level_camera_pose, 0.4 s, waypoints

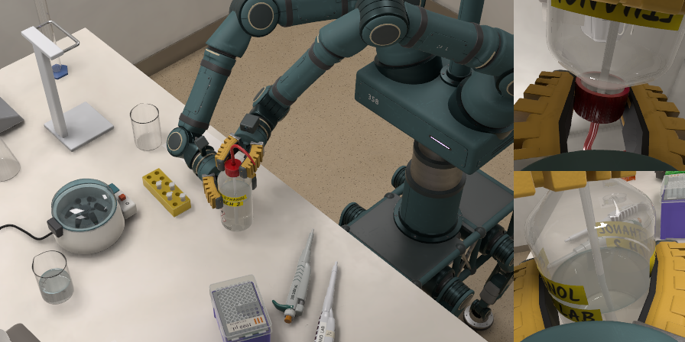R -76 1378 1278, 61 0 -79, -79 0 -61, 66. L -77 1296 1278, -43 9 -90, 90 0 -43, 33. Camera 2375, -2 72 70, 100 2 0
R481844570561500421421500439066 L481824570457509410590500457033

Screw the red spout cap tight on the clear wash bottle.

R481844570561500421421500439062 L480825570415508449551500414024
